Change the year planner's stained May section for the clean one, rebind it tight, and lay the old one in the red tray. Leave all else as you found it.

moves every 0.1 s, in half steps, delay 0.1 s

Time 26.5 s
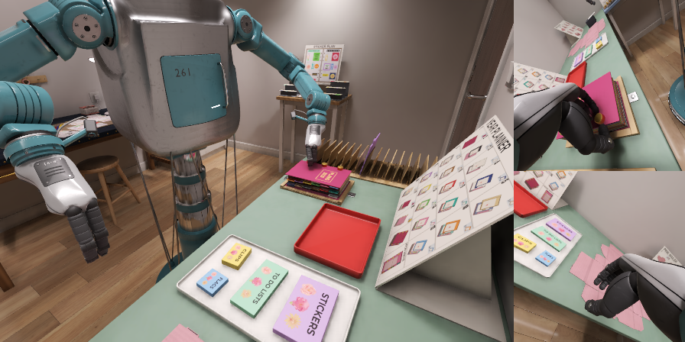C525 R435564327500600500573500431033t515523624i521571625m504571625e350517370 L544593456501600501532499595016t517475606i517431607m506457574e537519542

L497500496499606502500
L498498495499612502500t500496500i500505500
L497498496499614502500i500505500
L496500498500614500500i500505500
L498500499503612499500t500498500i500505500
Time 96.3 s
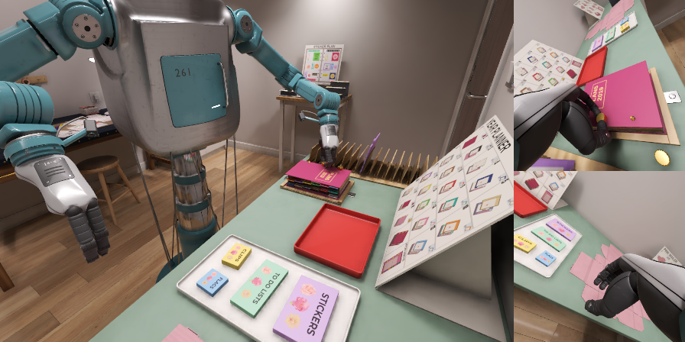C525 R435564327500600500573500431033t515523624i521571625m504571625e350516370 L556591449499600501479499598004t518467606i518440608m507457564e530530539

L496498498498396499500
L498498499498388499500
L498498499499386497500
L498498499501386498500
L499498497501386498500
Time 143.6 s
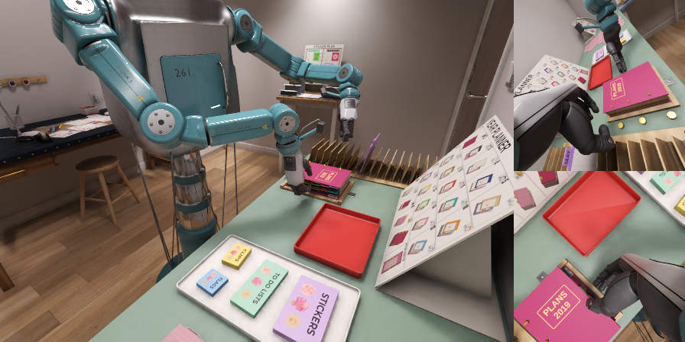C525 R537591422550561561477578441023t515528624i521566625m504568625e448537395 L572572459500600500512500599017t517475607i517431608m506456574e537521540

hold
R500500500
Rm500501500
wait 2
Lt500501501i500499502m500500501
Lt500506509i499492511m499499512
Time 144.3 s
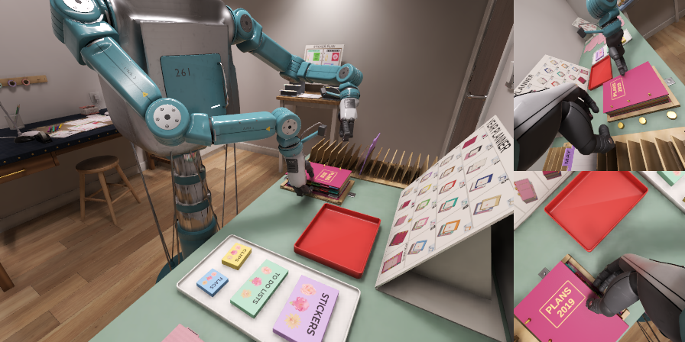C525 R538592424551561561477578441026t515526624i521567625m504567625e448537395 L572572459500600500512500599017t517475607i517430608m506456574e537521540

Lt500518516i501478517m499491532
Lt501528515i502471513m498462546
Lt499529507i503476504m499441536
Lt499518501m499449516
Lt497508499i503495499
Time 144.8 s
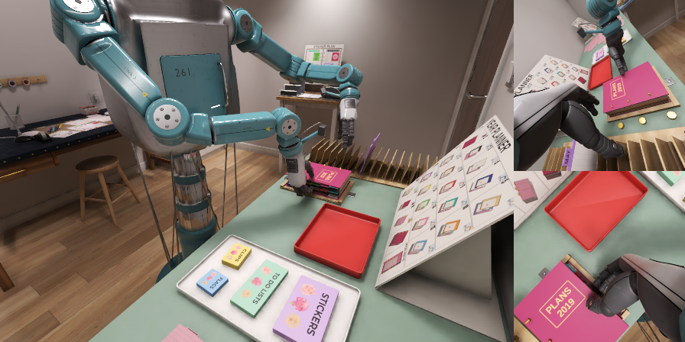C525 R538592424551561561477578441026t515526624i521567625m504567625e448537395 L572572459500600500512500599095t517509624i519396625m504403626e537521540

Lt498503499m500491499
hold
hold
R503500504502500501500
R506498507e511490501
R506498510501500503500e514486498
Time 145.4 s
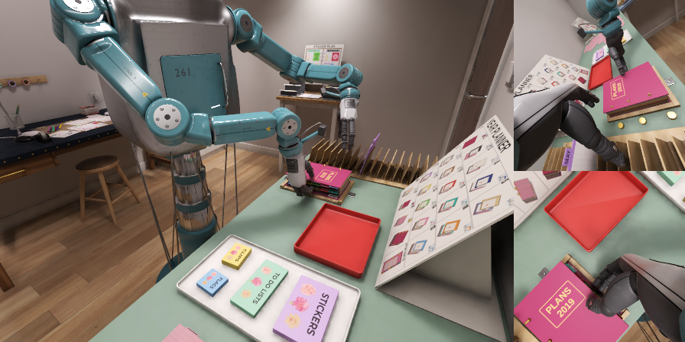C525 R539592424551561561477578442026t515526624i521567625m504567625e449536395 L572572459500600500512500599096t515512623i521394624m504394625e537521540

R506500510e512488499
R507500508e509492500
R506498507e507492499
R504496506503498499500e504492495
R504492506508498497500e501494489
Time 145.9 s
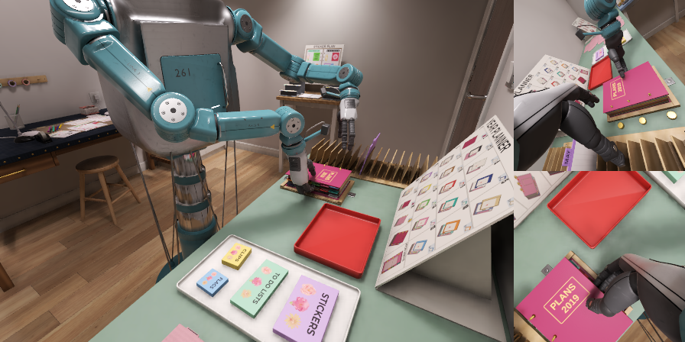C525 R540592426550561562476578442027t515526624i521568625m504568625e452534395 L572572459500600500512500599096t515512623i521394624m504394625e537521540

R503492504513498495500e496496485
R501490498518498495500i500499500e492498479
R500490496521498497500e493496477
R500490496524498496500m499498500e492498479
R502492496524498496500e491498481
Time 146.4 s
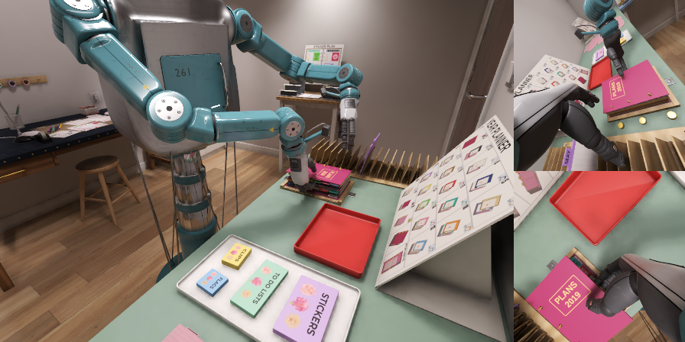C525 R541589427551549571480586454027t515526624i521568625m504569625e450533390 L572572459500600500512500599096t515512623i521394624m504394625e537521540

R501490498522498495500e492498483
R503492499522498495500e493498486
R504492502525500494500m501497499e496498489
R505494504525500494500e498498495
R506496505521500492500
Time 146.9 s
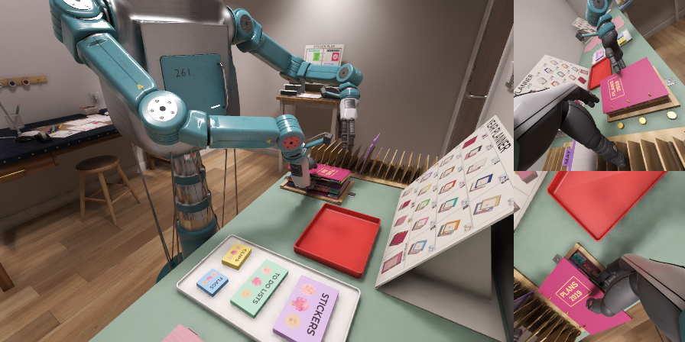C525 R541586427552533579484595471027t515526624i521567625m504568626e449533387 L572572459500600500512500599096t515512623i521394624m504394625e537521540

R505498509517500492500
R506500511511500494500e501502503
R506500510507500494500e504496500
R505498504
R501498503503500499500
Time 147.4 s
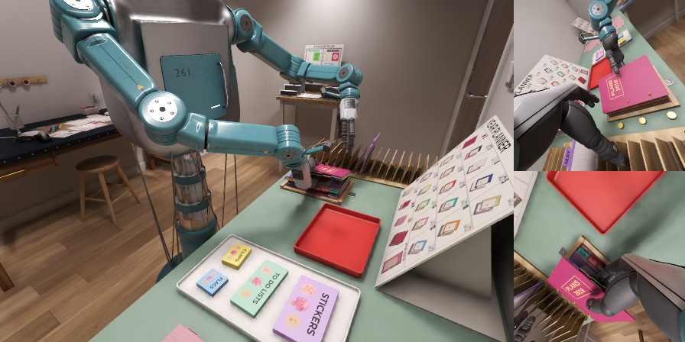C525 R543585429553518583490598485026t515526624i521567625m504567625e449533387 L572572459500600500512500599096t515512623i521394624m504394625e537521540

hold
hold
Rt500501500i500499500m500499500 Lt500498501i500502501m500503501
Rt500504500i500496500m499500500 Lt500493501i500508501m500508500
Lt500489501i500512501m500512500
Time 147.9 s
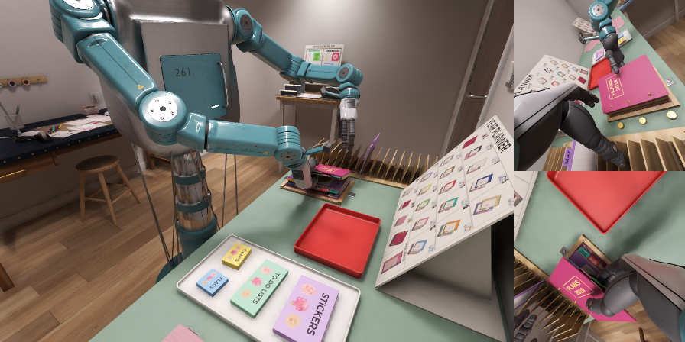C525 R543585429553517583490599486025t515527624i521567625m504567625e449533387 L572572459500600500512500599096t515511623i521396625m504396626e537521540

Rt500504500i500501500m500501500 Lt500489501i500505500m500510500
Rt500503500 Lt500497501i500504500m500505500
Rt500503500 Li500503500m500502500
Rt500503500 Lt500502499i500503500
Rt500503500 Lt500499499
